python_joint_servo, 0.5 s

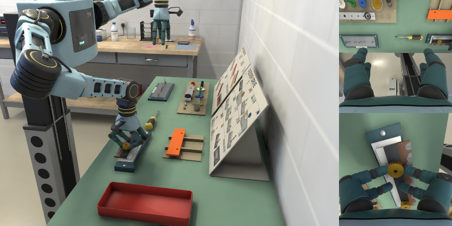R joints 66 62 -101 122 -118 70 80, 345 -215 45, 0 0 -100, -98 22 0, 22, tips 19 -19 109, 19 19 109, -19 13 107, -19 -13 106. L joints 113 59 -91 121 -70 100 -26, 381 199 355, 0 0 -100, 0 -100 0, 112, tips 19 66 131, 19 -66 131, -19 -66 131, -19 66 131. Torso joints 842. Base. Camera 638 -1050 577, -16 90 -41, 98 18 0
right.servo_j([1.146, 1.074, -1.757, 2.134, -2.066, 1.229, 1.390])
right.gripper.move(0.022)
right.move_thumb(0.019, -0.019, 0.109)
right.move_index(0.019, 0.019, 0.109)
right.move_middle(-0.019, 0.013, 0.107)
right.move_ring(-0.019, -0.013, 0.106)
left.servo_j([1.968, 1.024, -1.582, 2.112, -1.221, 1.742, -0.452])
left.gripper.move(0.112)
left.move_thumb(0.019, 0.066, 0.131)
left.move_index(0.019, -0.066, 0.131)
left.move_middle(-0.019, -0.066, 0.131)
left.move_ring(-0.019, 0.066, 0.131)
torso.move(0.842)
base.move(0.000, 0.000, 0.000)

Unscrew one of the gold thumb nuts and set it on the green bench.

right.servo_j([1.258, 1.128, -1.913, 2.207, -2.082, 1.173, 0.102])
right.gripper.move(0.007)
right.move_thumb(0.019, -0.015, 0.108)
right.move_index(0.019, 0.013, 0.106)
left.servo_j([1.968, 1.024, -1.582, 2.112, -1.222, 1.742, -0.454])
